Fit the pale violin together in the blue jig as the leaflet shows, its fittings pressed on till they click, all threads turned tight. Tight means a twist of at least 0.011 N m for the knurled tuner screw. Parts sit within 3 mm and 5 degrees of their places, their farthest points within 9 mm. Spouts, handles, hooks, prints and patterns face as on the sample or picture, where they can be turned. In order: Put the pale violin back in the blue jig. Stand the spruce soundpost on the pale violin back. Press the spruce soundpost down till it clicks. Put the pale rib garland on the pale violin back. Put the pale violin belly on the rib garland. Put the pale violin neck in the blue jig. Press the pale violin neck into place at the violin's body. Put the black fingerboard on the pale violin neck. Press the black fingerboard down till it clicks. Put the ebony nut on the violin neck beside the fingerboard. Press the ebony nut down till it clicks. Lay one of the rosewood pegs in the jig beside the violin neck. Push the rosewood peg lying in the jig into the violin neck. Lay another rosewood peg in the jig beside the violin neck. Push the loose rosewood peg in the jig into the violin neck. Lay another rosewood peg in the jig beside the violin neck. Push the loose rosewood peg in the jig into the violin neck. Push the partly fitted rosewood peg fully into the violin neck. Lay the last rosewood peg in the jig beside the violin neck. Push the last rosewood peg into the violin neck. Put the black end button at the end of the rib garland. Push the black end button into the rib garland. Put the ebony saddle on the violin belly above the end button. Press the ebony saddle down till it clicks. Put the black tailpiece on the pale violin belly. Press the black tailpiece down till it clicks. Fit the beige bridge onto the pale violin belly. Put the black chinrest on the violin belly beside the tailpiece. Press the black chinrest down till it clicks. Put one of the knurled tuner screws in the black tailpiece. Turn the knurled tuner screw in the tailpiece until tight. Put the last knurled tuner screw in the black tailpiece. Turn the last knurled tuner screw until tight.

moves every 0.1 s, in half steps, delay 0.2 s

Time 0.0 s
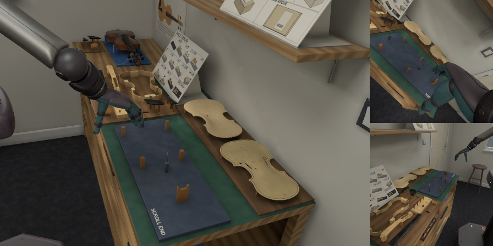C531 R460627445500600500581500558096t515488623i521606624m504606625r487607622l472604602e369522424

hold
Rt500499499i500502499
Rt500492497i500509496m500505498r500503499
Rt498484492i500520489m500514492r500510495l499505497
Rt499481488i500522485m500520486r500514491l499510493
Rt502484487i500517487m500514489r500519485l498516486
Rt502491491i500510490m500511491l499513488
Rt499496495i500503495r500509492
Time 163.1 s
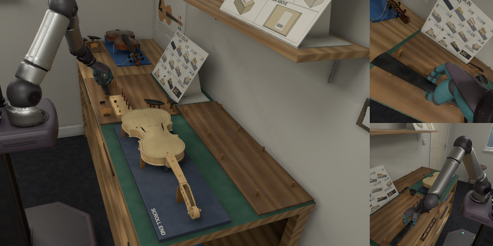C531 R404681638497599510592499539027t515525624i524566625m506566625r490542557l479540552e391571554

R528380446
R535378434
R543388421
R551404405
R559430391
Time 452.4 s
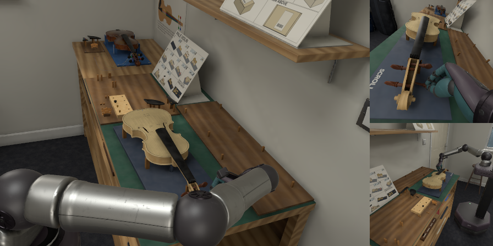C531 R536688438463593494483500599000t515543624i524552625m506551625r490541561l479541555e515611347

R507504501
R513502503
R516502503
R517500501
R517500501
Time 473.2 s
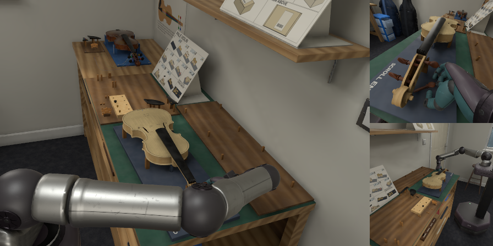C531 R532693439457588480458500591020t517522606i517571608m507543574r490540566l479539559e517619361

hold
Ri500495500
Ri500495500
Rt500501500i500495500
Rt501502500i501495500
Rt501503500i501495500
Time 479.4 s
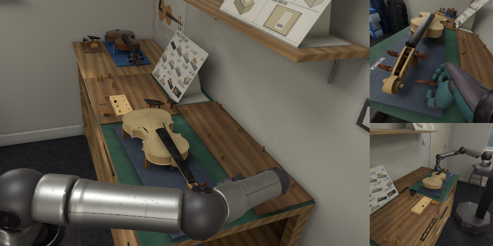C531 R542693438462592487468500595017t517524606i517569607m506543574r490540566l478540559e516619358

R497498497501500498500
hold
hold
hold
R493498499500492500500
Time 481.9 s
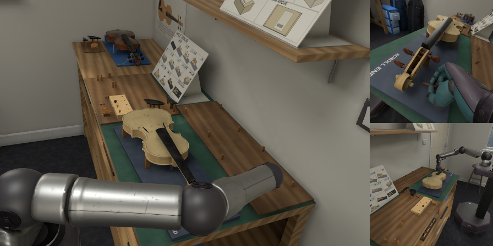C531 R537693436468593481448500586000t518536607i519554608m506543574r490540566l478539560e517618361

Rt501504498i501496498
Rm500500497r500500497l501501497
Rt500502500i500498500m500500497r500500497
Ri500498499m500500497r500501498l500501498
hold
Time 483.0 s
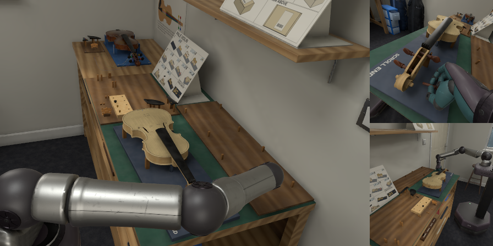C531 R537693436468593481448500586000t518536606i519553608m506544568r490541561l479540555e517618361

hold
hold
hold
hold
hold
Rt500504498i501496498
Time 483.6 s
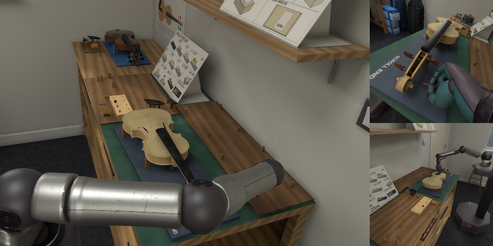C531 R537691436468593481449500586000t518536606i519553608m506544568r490541561l479540555e516616360

Rt500507497i501494496m500501498r499501498l500500499
R498498499i501493496m500500497l500501498
Rt501508496m500500497r500501497
Ri502492495m500500497l500501498
Rr500501498
Rm500501498
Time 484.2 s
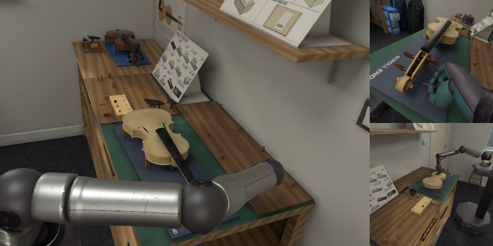C531 R537690436468593481448500586000t518536606i519553608m506544565r490542558l478541553e516616360

hold
hold
R497502500t501506497i498494496r500501499l500500499
R497506500t501505498i497495497
R498510499t501504498
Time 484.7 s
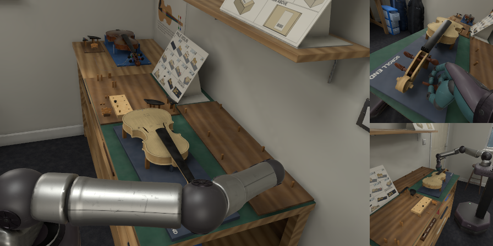C531 R537690436468593481449500586000t517536606i523552608m506545563r490543557l478542552e516616360

R498510499t501503499i499496498m500500501r500499501l501500501
R498508499i501497498m500500502
Rm500499503r500499502l501499502
Rt500503499m500499503r500499502l500499502
Rr500499502l500499502
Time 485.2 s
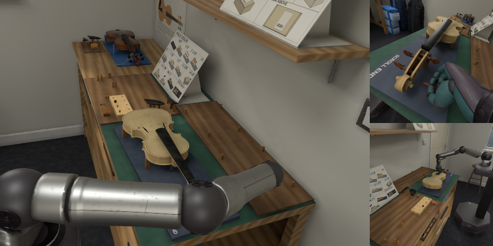C531 R537692437468593481448500586000t518536607i519553608m506545564r490542557l478542552e517617361

Rm500500502
Rr500500501l501500501
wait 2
R499502494500502500500t500501499i500499499
R499506492500504500500t500500499i500499500l499500500e500510490
R498506490t500498500i500502500
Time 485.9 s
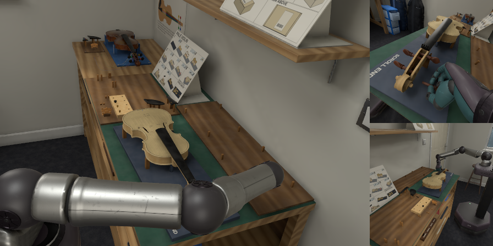C531 R537692437468593481449500586000t518536607i519553608m506544568r490542560l479540554e517617361

R497504495t500495500i500505500
Rt500493502i499509500m500500502r500499501l501500501
Rt500498500m500500504r500500502l501500502
Rt500501500m500500505r500500503
Rt500505500i500495500m500500505r500499505l500499504
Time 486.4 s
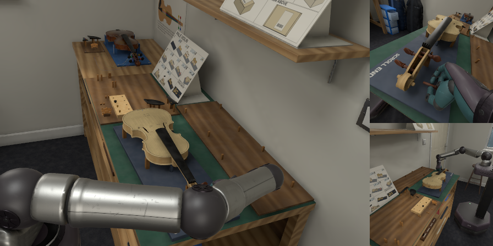C531 R537694436467593481450500587006t518531607i519560608m506544569r490541560l478540555e517618359

Rt500505500
Rt499505500i500494500
Ri501494499
Ri501495499
Rt500498499i500499499m500500499
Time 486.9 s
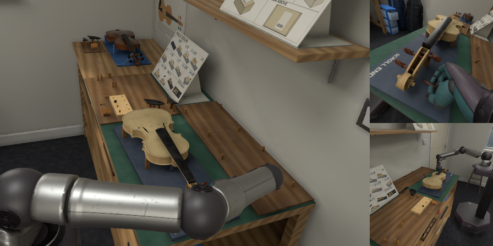C531 R537693436467593481450500587000t518536607i519556609m507544574r490540566l478539559e517618359

Rt500501498i500498498m500500497r500501498l501500498
Rr500500497
Rt501504498i501497499m500500497l501500497
Rm500500497r500500497
Rm500500497r500500497l500500498
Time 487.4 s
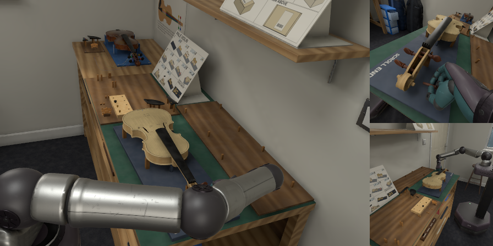C531 R537694436467593481450500587000t517536606i519553607m507544572r490540564l479539557e517618359

Ri500497499m500500497r500500497l500500498
Rm500500497r500500497l500501498
Rm500500497l500501498
Rt500502499i500498499r499501499
R501496498m499500500r499502500
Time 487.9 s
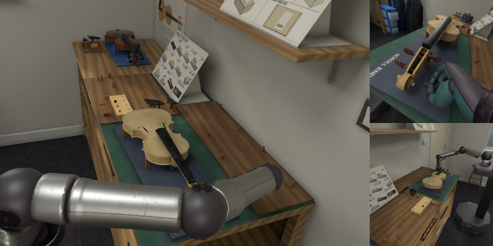C531 R537693436467593481450500587000t518536606i519553608m507544567r491540559l479540554e517618359

R504490498502500501500m500500501r500501501l500500501
R507484498509502508500m500500502
R508482499522504515500r500500501
R510484498531508522500
R508484496537508527500
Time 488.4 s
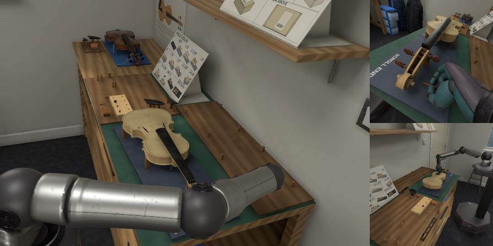C531 R537692436466592484450497587000t518536606i519553608m507544567r490541560l478540554e516620359

R501482496539510529500
R492476494540508530500
R488472493540510530500
R483470492540508530500
R482470493536508529500
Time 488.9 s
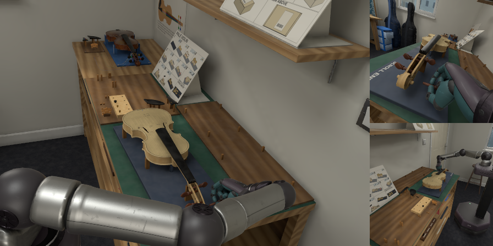C531 R537688436449586509459467585000t518536606i519553608m507544567r490541560l478540554e516630353

R481474495530506524500
R480476497520506516500e491534472
R478480498
R483486499506502505500
R487490500
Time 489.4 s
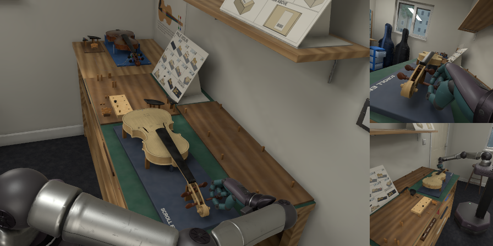C531 R534683436437572528470444577000t518536606i519553608m507544567r490541560l478540554e513637346

hold
hold
hold
hold
R494496498502498494500
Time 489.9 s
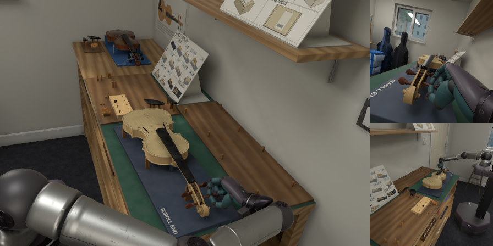C531 R532681436436571530471442576000t518536606i519553608m507544567r490541560l478540554e513638345

R491494498506498489500
R490494497
R490496497
R491498495501500496500
R493500497
hold
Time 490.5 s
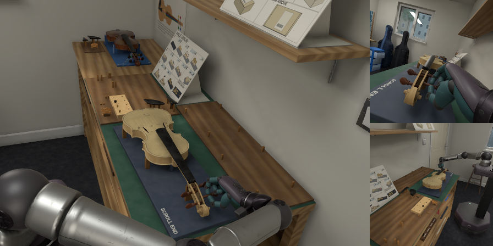C531 R531681436439573531468441574000t517536606i519553608m507544567r490541560l478540554e513637342

hold
hold
hold
R501498498502502501500
R504498498502504501500
R503498497
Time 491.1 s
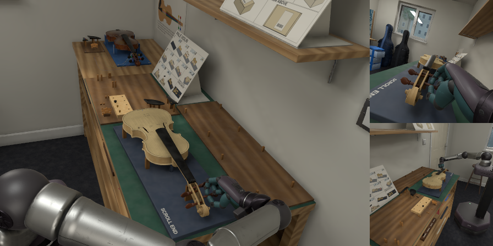C531 R530681436440573531468442574000t517536606i519553608m507544567r490541560l478540554e513637341

R501498496
R497498495
hold
R494498495501500498500
R493498497
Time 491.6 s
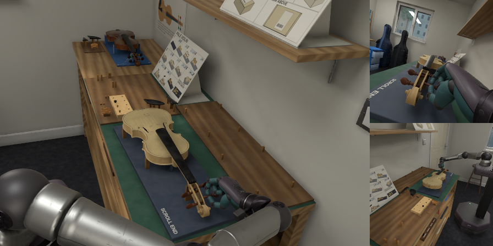C531 R530681435440573533469441575000t517536606i519553608m507544567r490541560l478540554e512637340

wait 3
Ri500497498
Rt502503500i501496498m500500499
Rt502503499r500500499
Rt501504499m500500498r500501498l500501499
hold
Rt501505498i501495497m500501498r500501498l500501499
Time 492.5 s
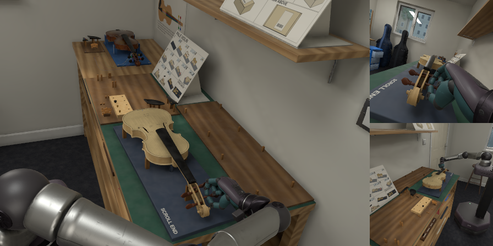C531 R530681435440573533469441574000t518536606i519553608m507544567r490541560l478540554e512637339

R496500499503498500500m500501498l500500498
R496500499509496502500t501506497i501494496r500500498
R496500499519496508500m500500499
R496500499527498511500m500500499r500501499
R494500498513498506500
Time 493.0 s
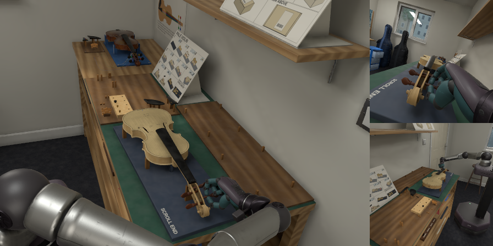C531 R530680435440572534468439572000t518536606i519553608m507545564r490542557l478541551e512639340

R494498498495500496500
R496498499491500495500
R496498499498500499500
R496500499503500503500
R498500499
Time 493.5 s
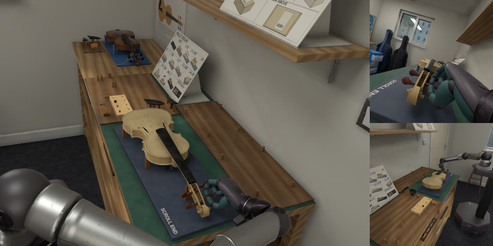C531 R530680435438569537469435569000t518536606i519553608m507545563r490543556l478541551e512640340

hold
hold
R499498502t502504499i501494497l501501500
Rt501503499i500496498l501500500
Rt501502499i500497498m500500502r500499502l501500502
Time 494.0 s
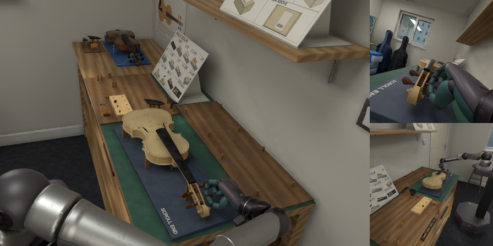C531 R530680435437568538470434568000t518536606i519553608m507545563r490543556l478541551e512641341

Rm500499503l500499502
R498500499t501503499m500499503r500499503l500499502
Rm500500503l500499502
hold
hold
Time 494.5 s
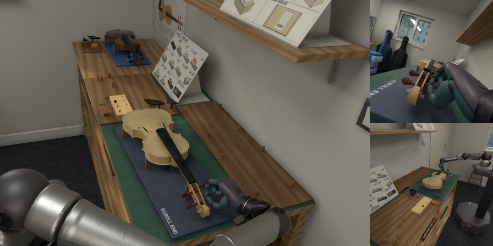C531 R530680435437568538470433568000t518536606i519553608m507544566r490542559l478540554e512641341

Rt500501499i500498499
Rt500499500i500499500m500500499l500500499
Rt500498500i500502500
Rt500498500
Rt500498500
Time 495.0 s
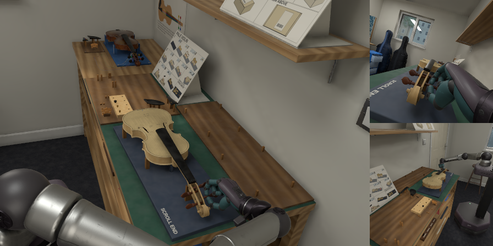C531 R530680435437568538470434568000t518535606i519554608m507544567r490542560l478540554e512641341

Rt500502500i499504500m500499503r500500502l500500502
R498500499m500499505r500498503l501499504
R500500497m500500505r500499504
Rm500499503r500499503l501499503
Rm500500502l500500502
R498500499m499500502r500500502
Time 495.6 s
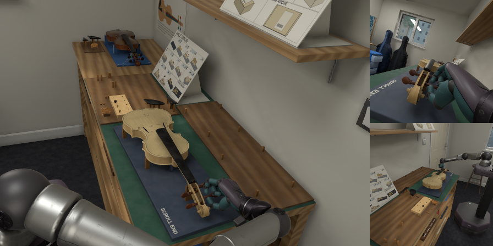C531 R530681435437568538470433568000t518536606i518558608m507543572r490541564l479539558e512641341

hold
R498500499l500500501
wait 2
Rt500504500i501494500
R497498500
Ri501494499
R494498501t500500499i500498498
R494498501t500503497i500496497m500501498r500500498l501500498
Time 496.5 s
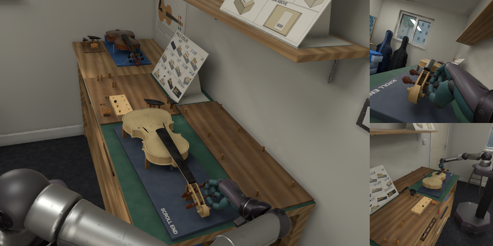C531 R530681435437568538470433568000t518538607i519555609m506543574r490541566l478539560e512641341

Rm501500497r500500497
Rt501505498i501496498m500500497l501500497
Rt501504498i501497498m500500497r500500497
R496498499t500503499i500498499m500500497r500500497l500500498
Rl500501498
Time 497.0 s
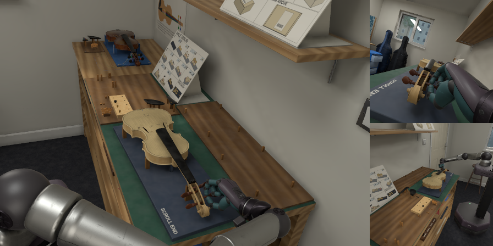C531 R530681435437568538470434568000t518537606i519554608m506543570r490541563l479539557e511641341

R494498498r499501499
R494498498t501504498i500497498m500501499r499501499
Ri501497498l500501499
Ri501496498m500501498r500501498
Rt502505498l500501498
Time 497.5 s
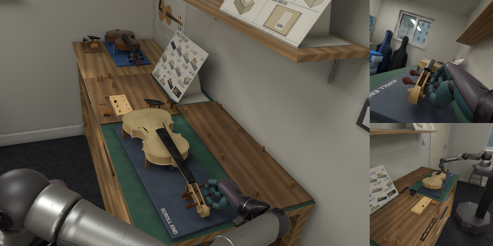C531 R529681435437568538470433568000t517537606i519554608m506544567r490541560l479540554e511641340

Rm500500498r500501498
Rt502504498
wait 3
R497498497t501503498i500497498
Rt500501499i500499499
Rt500499500i500501500
Rt500497500i500503500
Rt500495500i500505500
Rt500498500i499505500m500500502r500500502l500500502
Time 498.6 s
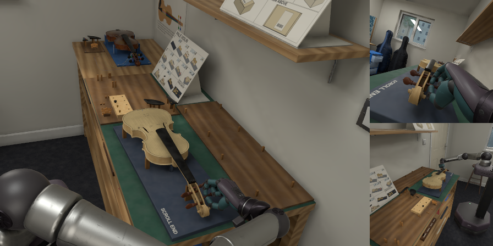C531 R529681435437568538470433568000t517536606i519555608m506544565r490542558l478541553e511641340

Rm500499505
Rt501500500m500500506r500497504l501498503
Rm500500506r500498504l501498504
Rm500499503r500498504l500500503
R498500499m500500502r500500502l500500502
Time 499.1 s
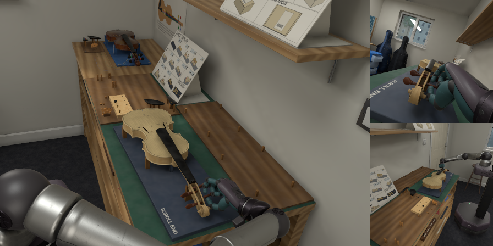C531 R529681435437568538470433568003t517534606i518561608m507544571r490540562l479539556e511641340

Rm500500502r500500502l500500502
Rr500500502
R498500499
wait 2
Rt500498500i500501499
R498498499
R500496497
R502492494i500501500
R505488491
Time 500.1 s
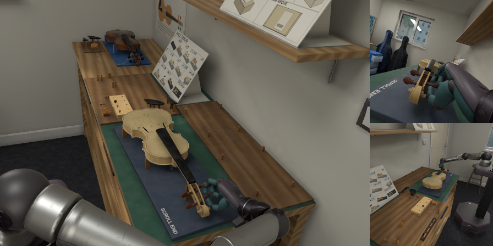C531 R529681435437568538470433568006t518532606i518561608m507543574r490540566l478540559e511641340

R507484488
R508474486
R511460486
R508450486498504499500
R507446488493514499500
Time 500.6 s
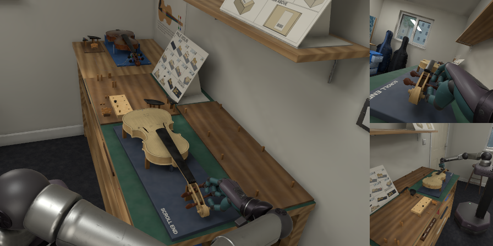C531 R531678433437568538470434568006t518532606i518562608m507543574r490540566l478540559e511639339

R503452490487524497500e485462439
R501464493480534497500e481460431
R495476496478540495500
R493484499477542497500
R492488501475544496500
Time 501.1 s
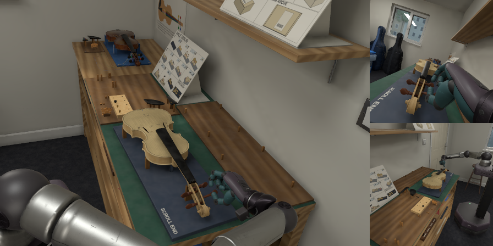C531 R532670431442571540476438575006t518532606i518562608m507543574r490540566l478540559e510633331

R493490502475544496500
R493488502475544496500
R493488502477544494500
R493488502477544494500
R493490502477542494500
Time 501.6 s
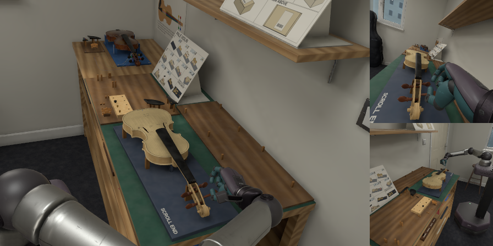C531 R532667431458580542502454589006t518532606i518562608m507543574r490540566l478540559e504618317

R493490505475542496500
R493488505475544496500
R493490505475544496500
R492490504475544496500
R492492504475542496500
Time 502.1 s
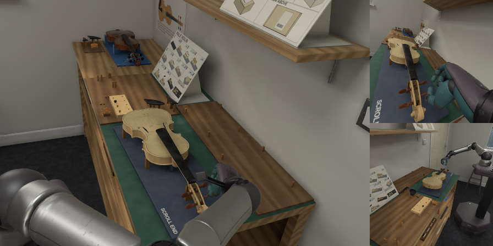C531 R532666432473588538528469591006t518532606i518562608m507543574r490540566l478540559e499597315

R492494504477542494500
R493498505477542494500
R493500505477544494500
R495502506475544496500
R496502505474544494500
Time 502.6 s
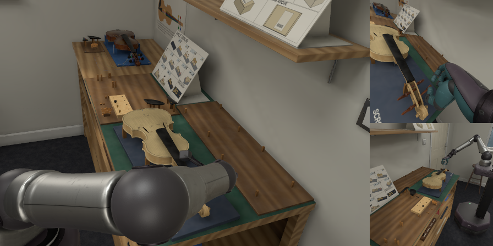C531 R531665433485595529553483583006t518532606i518562608m507543574r490540566l478540559e493570330

R496502505474542494500
R496502505475540493500
R497500503477540494500
R497498503479536494500
R499498502481534495500
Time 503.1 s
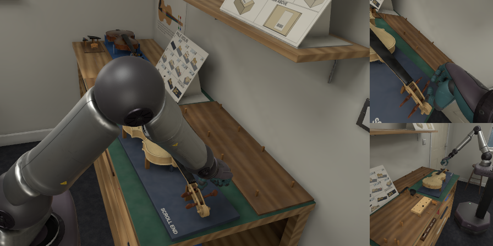C531 R530667433494599515575495566006t518532606i518562608m507543574r490540566l478540559e480549363

R500498503484530495500
R500500503484530495500
R500496503485526496500
hold
R499496502494508498500
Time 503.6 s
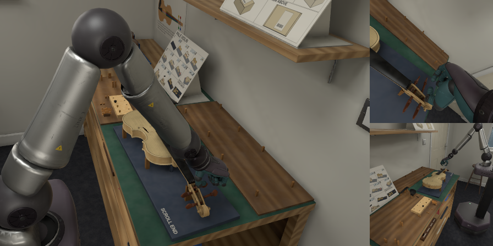C531 R530668434499600503588500548006t518532606i518562608m507543574r490540566l478540559e463545390

R500498497
hold
hold
hold
hold
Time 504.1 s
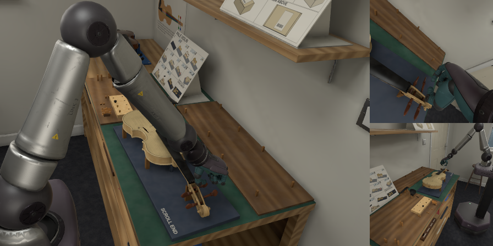C531 R530667434500600500590500543006t518532606i518562608m507543574r490540566l478540559e459545395

hold
R498500496
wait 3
Rt500500501i500501501
Rt500495506i499507509m499500508
Rt500481516i500522517m498510530
Rt501466517i501536514m499538546
Rt498465509i504532505m500551539
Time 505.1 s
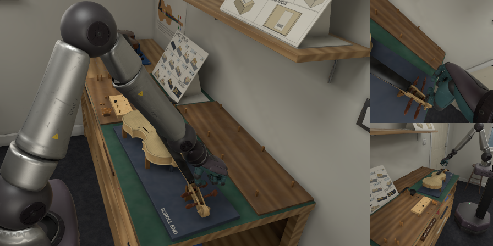C531 R530668434500600500590500543012t518528610i517568615m506543580r490540566l478540559e459545395

Rt498476501i506518500m502548519
Rt498489498i505507499m502529503
Rt499496499m501514499
hold
hold
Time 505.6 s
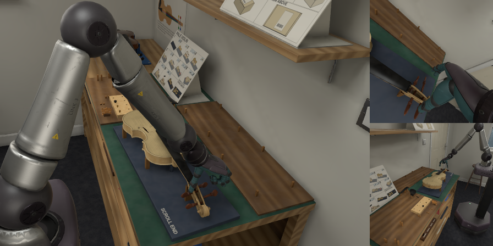C531 R530668434500600500590500543096t516489623i523606624m506603626r490540566l478540559e459545395

R499504494509500505500
R502508491515500510500
R504510488524498514500
R506510489529498515500
R506510489532498518500
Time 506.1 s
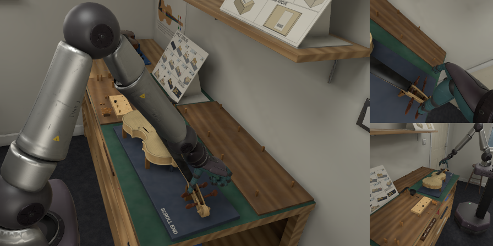C531 R530669434497600504590501543096t515488623i524606624m507606625r490540566l478540559e466546387

R508510491535498520500
R509510489538498520500
R509512489539498521500
R508512491539498519500
R505512497530498514500
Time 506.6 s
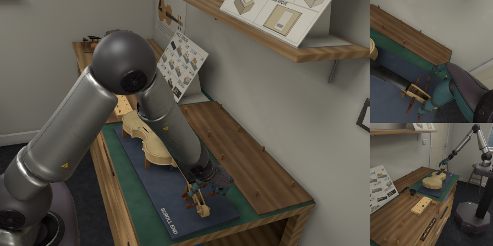C531 R531672433483595525589504546096t515488623i524606624m507606625r490540566l478540559e486554359

R502512501519500508500
R496514505
R495516506
R492518507502500501500
R494516508
